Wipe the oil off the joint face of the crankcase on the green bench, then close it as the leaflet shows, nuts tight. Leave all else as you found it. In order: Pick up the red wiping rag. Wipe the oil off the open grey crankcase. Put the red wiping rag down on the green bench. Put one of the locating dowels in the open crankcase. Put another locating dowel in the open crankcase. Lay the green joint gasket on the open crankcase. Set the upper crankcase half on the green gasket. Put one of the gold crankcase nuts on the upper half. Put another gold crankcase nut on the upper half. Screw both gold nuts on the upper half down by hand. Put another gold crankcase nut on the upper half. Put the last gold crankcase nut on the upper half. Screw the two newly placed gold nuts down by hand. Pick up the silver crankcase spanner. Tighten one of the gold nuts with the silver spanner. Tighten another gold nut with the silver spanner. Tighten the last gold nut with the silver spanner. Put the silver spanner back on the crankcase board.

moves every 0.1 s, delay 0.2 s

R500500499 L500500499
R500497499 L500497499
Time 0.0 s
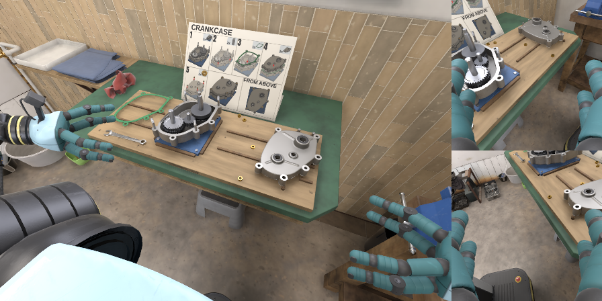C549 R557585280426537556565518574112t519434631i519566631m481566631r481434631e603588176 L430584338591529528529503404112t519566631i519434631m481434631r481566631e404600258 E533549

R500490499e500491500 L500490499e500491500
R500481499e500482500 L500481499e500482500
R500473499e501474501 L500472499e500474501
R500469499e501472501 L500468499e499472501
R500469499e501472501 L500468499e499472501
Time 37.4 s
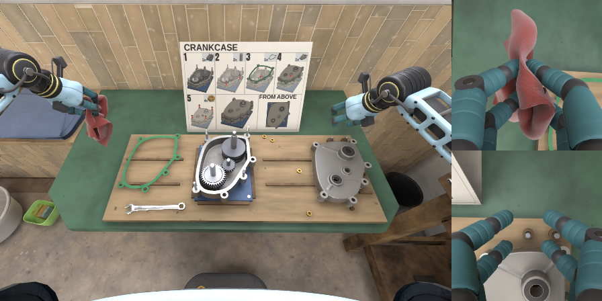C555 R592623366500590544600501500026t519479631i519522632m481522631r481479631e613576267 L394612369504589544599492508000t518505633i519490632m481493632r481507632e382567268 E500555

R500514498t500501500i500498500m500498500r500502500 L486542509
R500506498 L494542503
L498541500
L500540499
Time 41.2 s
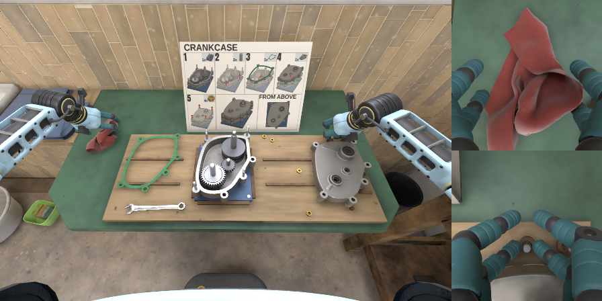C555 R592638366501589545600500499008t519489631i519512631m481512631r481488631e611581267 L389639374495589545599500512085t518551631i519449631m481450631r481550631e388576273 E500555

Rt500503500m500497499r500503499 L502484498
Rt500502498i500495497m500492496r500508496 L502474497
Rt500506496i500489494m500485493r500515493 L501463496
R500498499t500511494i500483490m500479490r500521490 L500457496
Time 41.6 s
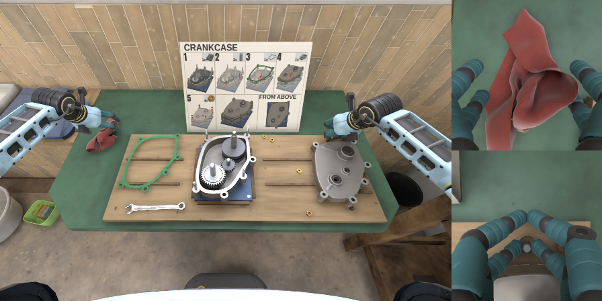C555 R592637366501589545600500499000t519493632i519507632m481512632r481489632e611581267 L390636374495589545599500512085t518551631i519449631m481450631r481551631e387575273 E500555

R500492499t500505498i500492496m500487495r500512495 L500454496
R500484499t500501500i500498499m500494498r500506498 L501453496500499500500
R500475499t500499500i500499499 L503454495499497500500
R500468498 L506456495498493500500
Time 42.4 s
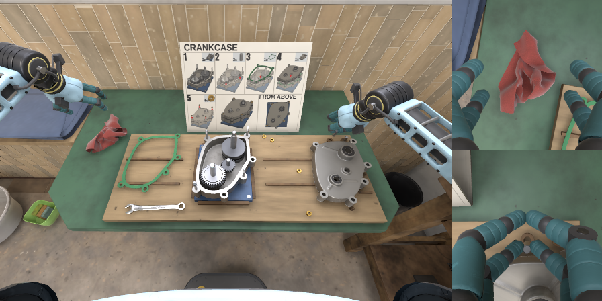C555 R591626366501589545600499499000t519492630i519506630m481511632r481489632e613576267 L393608371491590542598500522085t518551631i519449631m481450631r481551631e384567274 E500555

R453484479500479501500i500497499 L528506495491467496500
R443488476500475501500 L528508495492466495500
R437489473500472500500 L527508495493466494500
R435490472500471500500 L527508495493466493500
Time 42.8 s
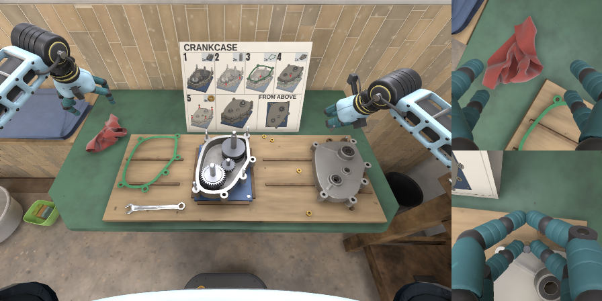C555 R577617360491589544598500521000t519493630i519506630m481511632r481489632e614575266 L402608369481595526580499560085t518551631i519449631m481450631r481551631e391568282 E500555

R434490472500470501500 L527508494494467493500
R434489473500471501500 L527508494495467493500
R434490473499471501500 L527508495496467492500
R434489472499471501500 L526508495496466491500
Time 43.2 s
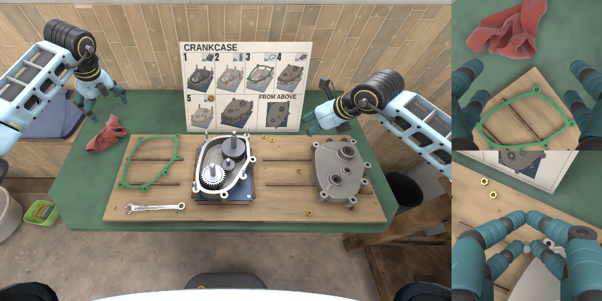C555 R557614352479589540587499549000t519493630i519506630m481511632r481489632e613576269 L411610368482597513554499584085t518551631i519449631m481450631r481551631e399569289 E500555

R434489472500470501500 L526508494497466490500
R435490473500471501500 L526508494498467490500
R440493475500473501500 L525508493499468491500
R449497479500477501500 L524507494500469491500
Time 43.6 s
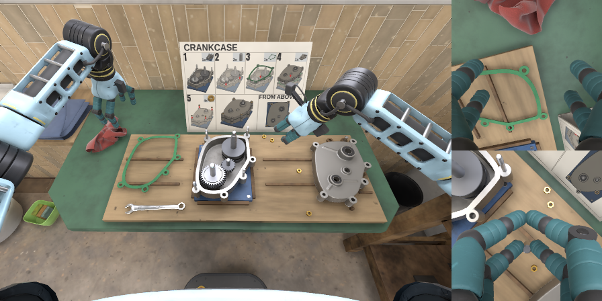C555 R532611342465589529563499578000t519493630i519506630m481511632r481489632e606579275 L421614366491600502512499599085t518551631i519449631m481450631r481551631e405572292 E500555

R464510484500484500500 L519506495501475493500
R478522490500490500500 L514504496501482495500
R490527494 L508502497
R497524497
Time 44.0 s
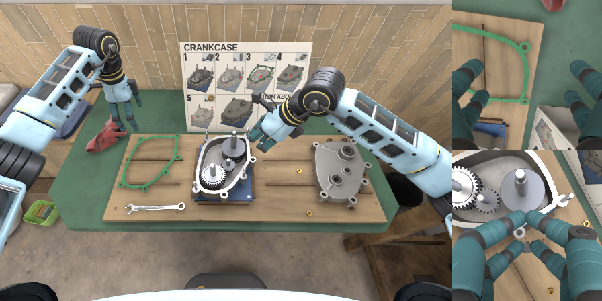C555 R518612336460589521545499589000t519493630i519506630m481511632r481489632e600582281 L428616364498600501482499598085t518551631i519449631m481450631r481551631e407575291 E500555

R500515498500500501500
hold
hold
hold
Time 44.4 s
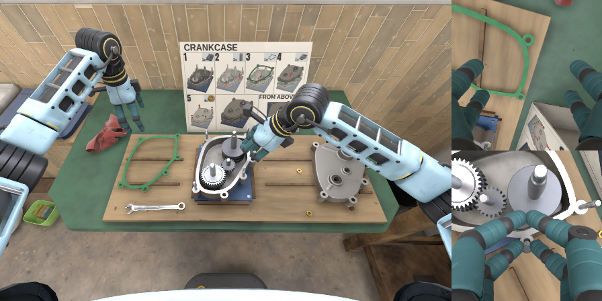C555 R516619336459589520543500590000t519493630i519506630m481511632r481489632e599584279 L429616364500600501477499597085t518551631i519449631m481450631r481551631e407575291 E500555

hold
R500501499
R499504500
R499506500
R499507500
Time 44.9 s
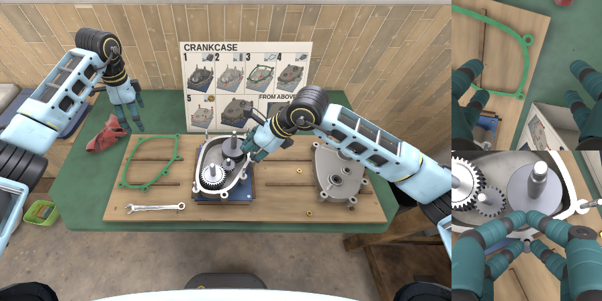C555 R516620336459589520543500590000t519493630i519506630m481511632r481489632e599584279 L429616364500600501477499597085t518551631i519449631m481450631r481551631e407575291 E500555

R500508499
R500508499
R500507499
R500506499
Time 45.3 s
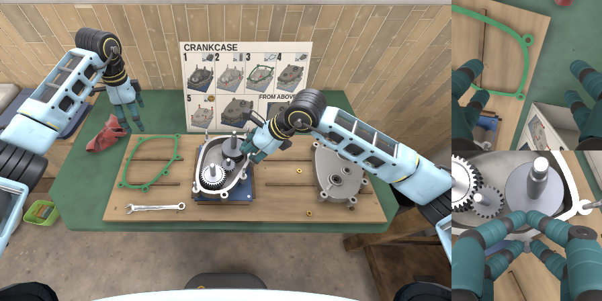C555 R516623336459589519543500590000t519493630i519506630m481511632r481489632e599585279 L429616364500600501477499597085t518551631i519449631m481450631r481551631e407575291 E500555

hold
hold
hold
hold
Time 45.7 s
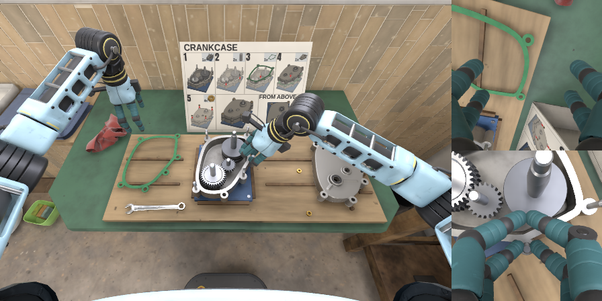C555 R516625336459589520543500590000t519493630i519506630m481511632r481489632e599586279 L429616364500600501477499597085t518551631i519449631m481450631r481551631e407575291 E500555

hold
Rt500501500i500499500m500494498r500505498
Rt500496500i500504500m500500498r500500498
Rt500491501i500510501m500505499r500495499
Rt500490501i500511501m500507500r500493500
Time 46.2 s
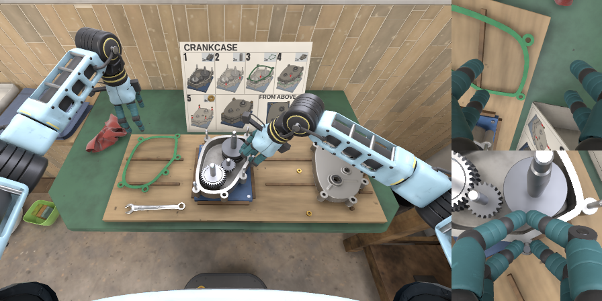C555 R516625336459589520543500590000t519493630i519507630m481511632r481489632e599586278 L429616364500600501477499597085t518551631i519449631m481450631r481551631e407575291 E500555

Rm500507500r500493500
Rm500504500r500496500
hold
hold
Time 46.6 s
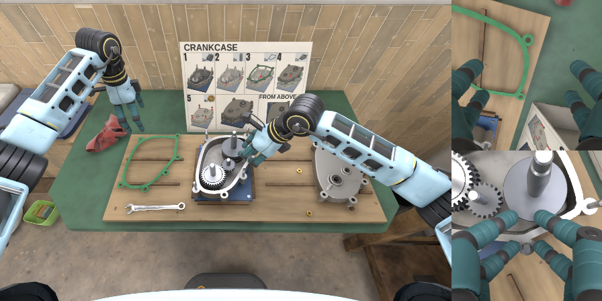C555 R516625336459589520543500590018t519483631i519517631m481517631r481483631e599586278 L429616364500600501477499597085t518551631i519449631m481450631r481551631e407575291 E500555

R501496499t500499500i500502500m500501500r500499500
R501489499
R502478499t500499500i500501500
R503467500500501500500
R512465503500504500500
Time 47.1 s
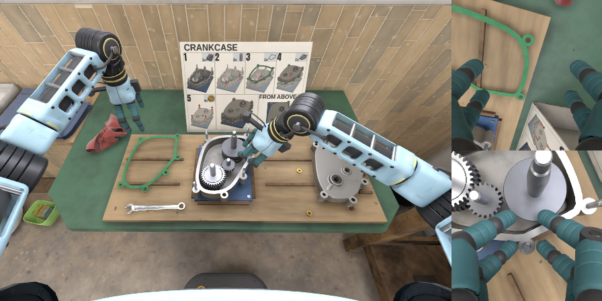C555 R516623336459589520543500590021t519481631i519519631m481519631r481481631e599585279 L429616364500600501477499597085t518551631i519449631m481450631r481551631e407575291 E500555

R525473507500509500500
R540485512500514499500
R554495517499519499500
R562501521499523499500
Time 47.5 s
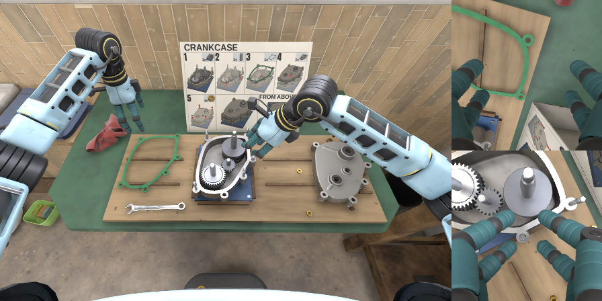C555 R521612338460589522549500587022t519481631i519519631m481519631r481481631e603580278 L429616364500600501477499597085t518551631i519449631m481450631r481551631e407575291 E500555

R567504522499525499500
R567504522499525499500
R567504522499524499500
R567504522499524499500
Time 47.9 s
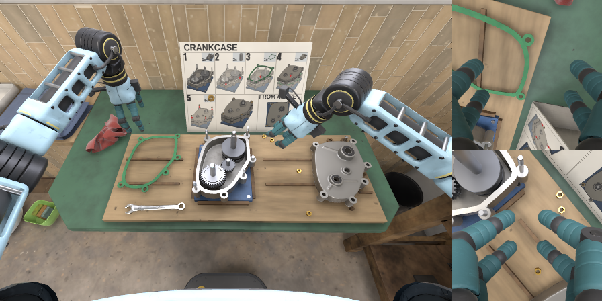C555 R542613345468590531570500572022t519481631i519519631m481519631r481481631e611576271 L429616364500600501477499597085t518551631i519449631m481450631r481551631e407575291 E500555

R568504522500525498500
R568504522500525498500
R567504522499525498500
R566504522499525499500
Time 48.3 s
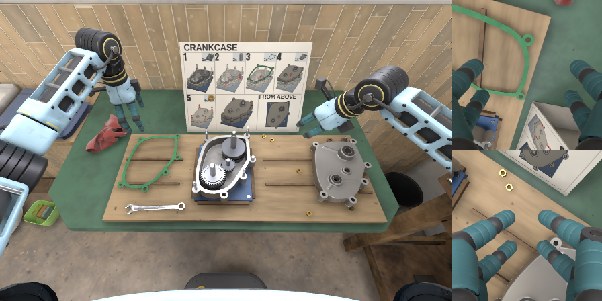C555 R566614353479590537587501549022t519481631i519519631m481519631r481481631e616572266 L429616364500600501477499597085t518551631i519449631m481450631r481551631e407575291 E500555

R566504522499525499500
R563506521499523499500
R556508519500520499500
R542516514500516499500
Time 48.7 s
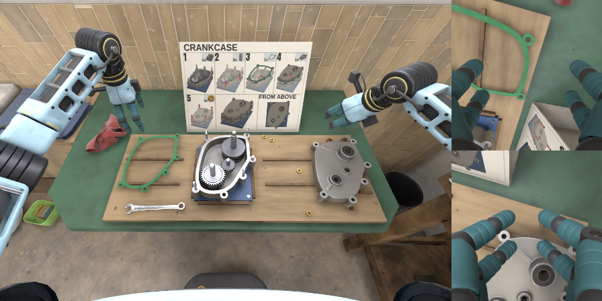C555 R589616361490591540598501521022t519481631i519519631m481519631r481481631e616571266 L429616364500600501477499597085t518551631i519449631m481450631r481551631e407575291 E500555

R526528509500511499500
R512534504
R504531501
R500521499
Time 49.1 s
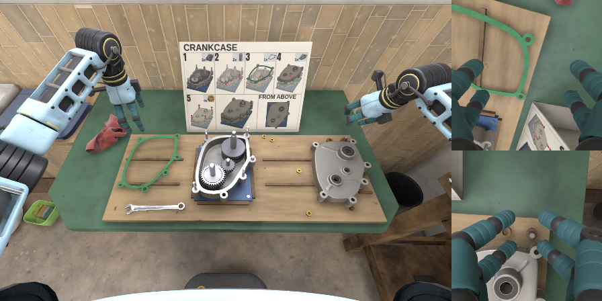C555 R603623366498592540600501504022t519481631i519519631m481519631r481481631e614573268 L429616364500600501477499597085t518551631i519449631m481450631r481551631e407575291 E500555

R499512498
hold
hold
hold
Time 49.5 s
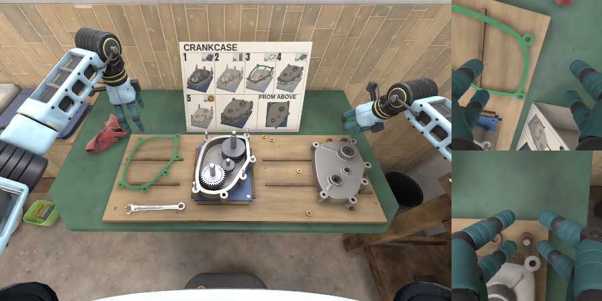C555 R604630366498591540600500503022t519481631i519519631m481519631r481481631e614575267 L429616364500600501477499597085t518551631i519449631m481450631r481551631e407575291 E500555

hold
hold
R498498499
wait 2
R499499499
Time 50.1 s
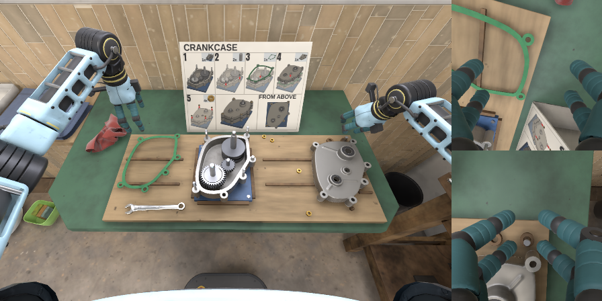C555 R604630366499591541600500503022t519481631i519519631m481519631r481481631e614575267 L429616364500600501477499597085t518551631i519449631m481450631r481551631e407575291 E500555

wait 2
R500503499
R500508499
R499514498
R499517498
R499517498
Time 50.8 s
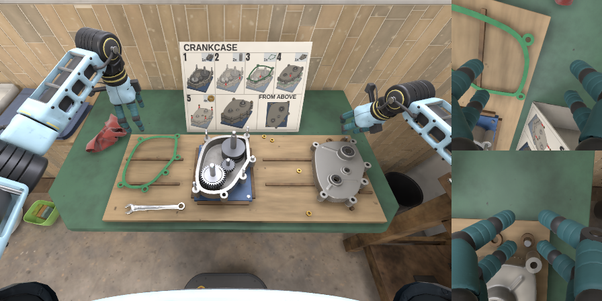C555 R604632366499591541600500503022t519481631i519519631m481519631r481481631e613576268 L429616364500600501477499597085t518551631i519449631m481450631r481551631e407575291 E500555

R500514499
R500508499
hold
hold
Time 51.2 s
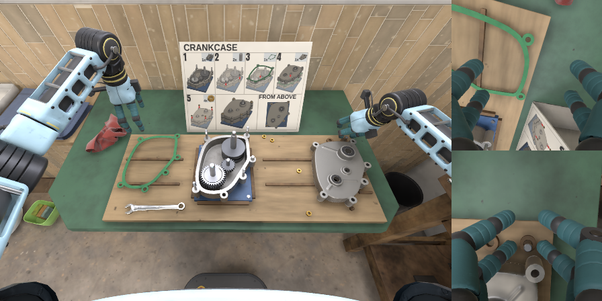C555 R604637366498591540600500503022t519481631i519519631m481519631r481481631e612577268 L429616364500600501477499597085t518551631i519449631m481450631r481551631e407575291 E500555

Rt500506500i500494500m500495500r500505500
hold
Ri500494500m500495500
Rt500506500i500494500m500495500r500505500
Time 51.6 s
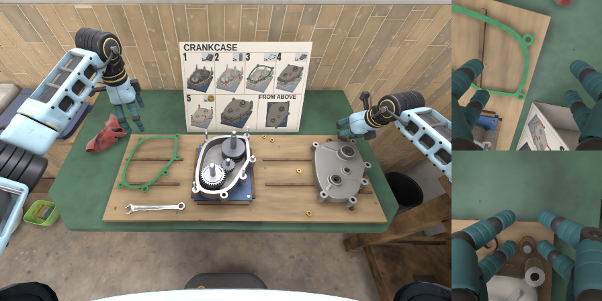C555 R604638366498591541600500503017t519484631i519517631m481517631r481483631e612577268 L429616364500600501477499597085t518551631i519449631m481450631r481551631e407575291 E500555

Rt500506500i500494500m500495500r500505500
Rt500506500i500494500m500495500r500505500
Rt500506500i500494500m500495500r500505500
Rt500502499i500497499m500497499r500503499
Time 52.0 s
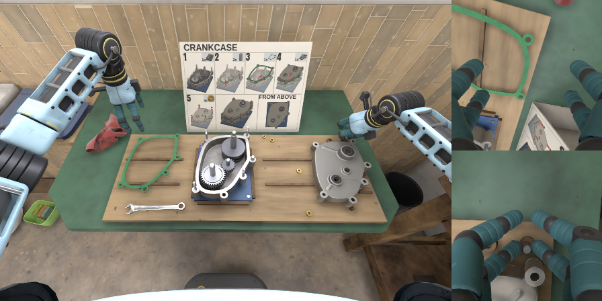C555 R604638366499591541600500503003t519491631i519510632m481512631r481488631e612577268 L429616364500600501477499597085t518551631i519449631m481450631r481551631e407575291 E500555

R499498499t500504497i500492496m500491496r500508496
R499493499r500508496
R499486499t500503498i500495497m500493497r500507497
R499476498t500501499i500498498m500496498r500504498
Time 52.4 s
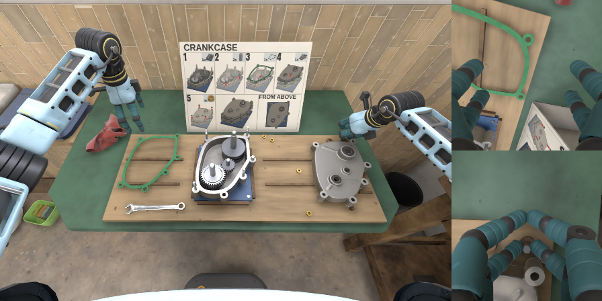C555 R604638366499591541600500503000t519494630i519506631m481511631r481489631e612577268 L429616364500600501477499597085t518551631i519449631m481450631r481551631e407575291 E500555

R499469498i500498499
R497464497
R494464496500499500500t500502500i500497499
R483470491500497500500
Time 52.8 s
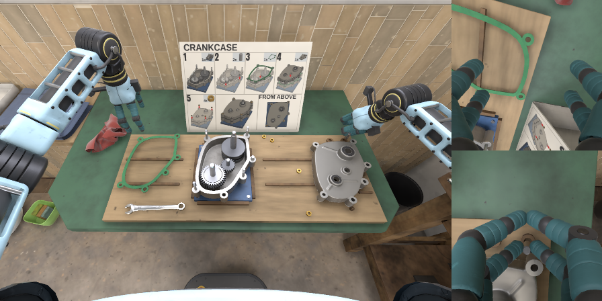C555 R604630366499591541600500503000t519493630i519507630m481511631r481489631e614574267 L429616364500600501477499597085t518551631i519449631m481450631r481551631e407575291 E500555

R472478484500494500500
R458486476500492500500
R448490471500490500500e504502491
R441493468499488500500
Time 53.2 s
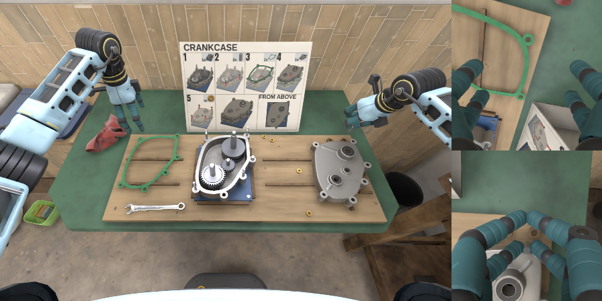C555 R597620363497591541600500507000t519493631i519507630m481511631r481489631e617571264 L429616364500600500477499597085t518551631i519449631m481450631r481551631e407575291 E500555

R440494467499488500500
R439494467499487501500
R439494466499488501500
R438494466499487501500
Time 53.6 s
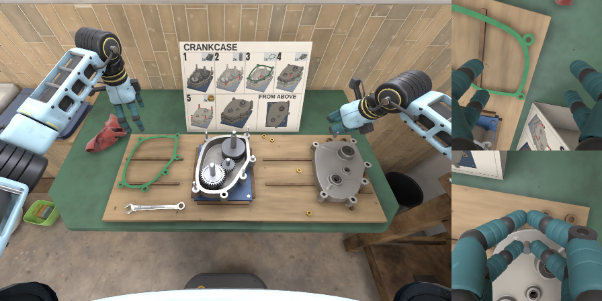C555 R578617353493591540598499520000t519494631i519507630m481511631r481489631e618572262 L429616364500600500477499597085t518551631i519449631m481450631r481551631e407575292 E500555

R438494466500488501500
R438494467500487501500
R439494467500487500500
R439494467499487500500
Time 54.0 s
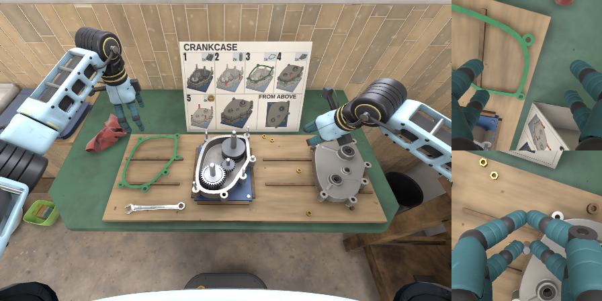C555 R557615342487591539594499533000t519494631i519507630m481511631r481489631e616575264 L429616364500600501477499597085t518551631i519449631m481450631r481551631e407575292 E500555

R439494467499488500500
R439493467499488501500
R439493467500488501500
R440493467500488500500
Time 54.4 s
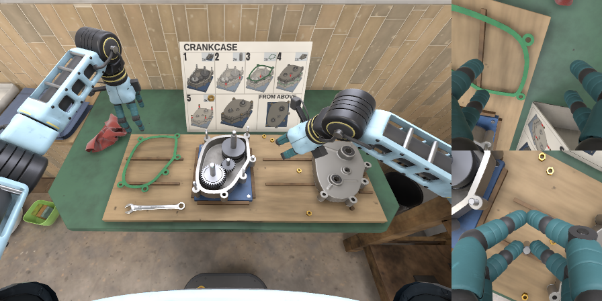C555 R537613331482591536588499547000t519494631i519507630m481511631r481489631e608580272 L429616364500600501477499597085t518551631i519449631m481450631r481551631e407575292 E500555

R440493467500488500500
R440493467500488500500
R442494467500488500500
R448497471500489500500
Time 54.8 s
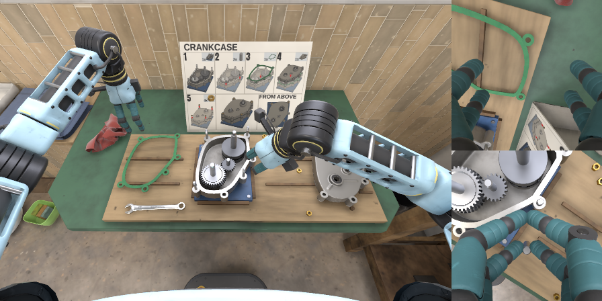C555 R516611320477591534581499559000t519494631i519507630m481511631r481489631e596585281 L429616364500600501477499597085t518551631i519449631m481450631r481551631e407575292 E500555

R457503475500491501500
R471514483500493501500
R483524489
R493527494e499512491
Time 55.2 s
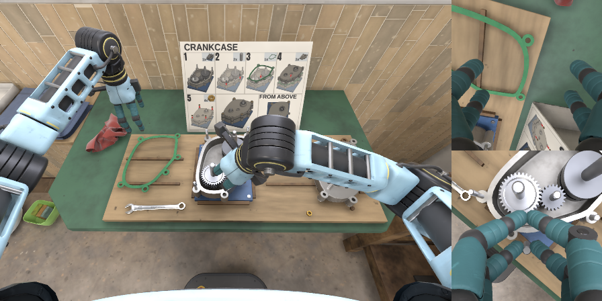C555 R498611311473591531573499568000t519494631i519507630m481511631r481489631e584588287 L429616364500600501477499597085t518551631i519449631m481450631r481551631e407575292 E500555

R498523497
R501514498
hold
hold
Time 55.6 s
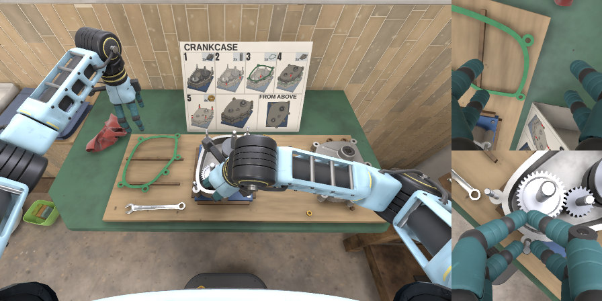C555 R495619309472591530572499570000t519494631i519507630m481511631r481489631e583592285 L429616364500600501477499597085t518551631i519449631m481450631r481551631e407575292 E500555

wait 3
R501500499
R502500499
hold
hold
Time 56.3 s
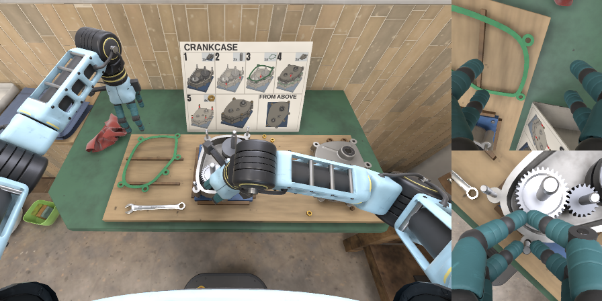C555 R495621309472591530572499570000t519494631i519507630m481511631r481489631e584592284 L429616364500600501477499597085t518551631i519449631m481450631r481551631e407575292 E500555

hold
R500501500
R500504501
R500507501
R501509500
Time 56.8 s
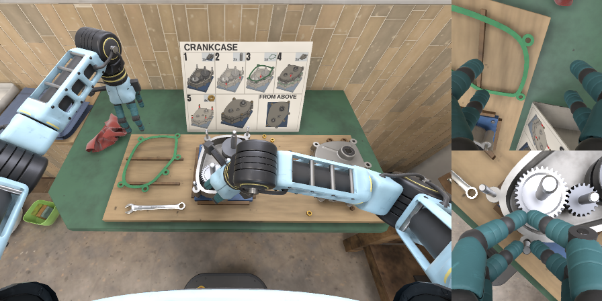C555 R495621309472591530572499570000t519494631i519507630m481511631r481489631e584592284 L429616364500600501477499597085t518551631i519449631m481450631r481551631e407575292 E500555

R501509499
R501508498
hold
hold
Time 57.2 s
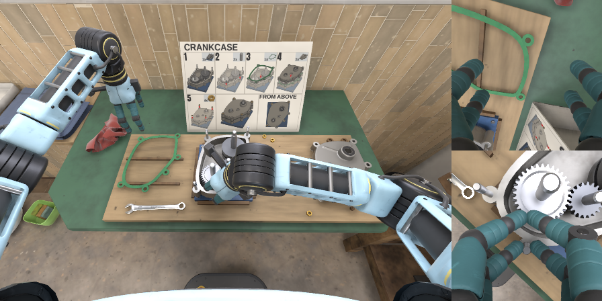C555 R495624309472591530572499570000t519494631i519507630m481511631r481489631e584593283 L429616364500600501477499597085t518551631i519449631m481450631r481551631e407575292 E500555

hold
R501500499
hold
hold
Lt500502500i500498500m500497500r500502500
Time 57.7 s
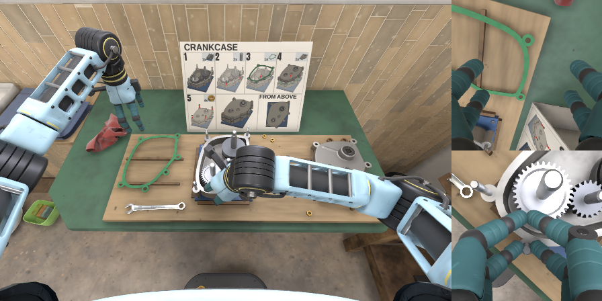C555 R496625309472591530572499570000t519494631i519507630m481511631r481489631e585593283 L429616364500600501477499597085t518551631i519449631m481450631r481551631e407575292 E500555

Lt500507501i500493501m500492501r500507501
Lt500512500i500488500m500487500r500512500
Lt500513500i500487500m500487500r500513500
Lt500509499r500510499
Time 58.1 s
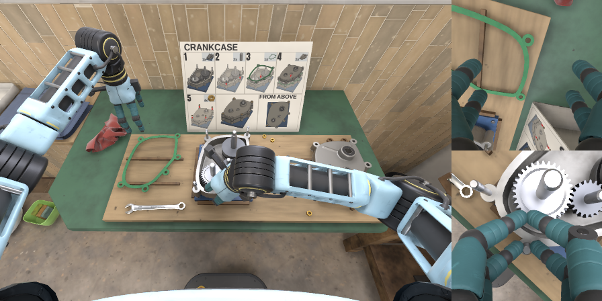C555 R496625309472591530572499570000t519494631i519507630m481511631r481489631e585593283 L429616364500600501477499597097t518557632i519444632m481443632r481556632e407575292 E500555

hold
Li500498500
Lm500499500
L500500499t500494500i500506500m500506500r500494500
Rt500498500i500500499m500498499r500502499 L500507499t500488500i500512500m500512500r500488500
Rt500493500i500507500m500503500r500497500 L500515499t500488500r500488500
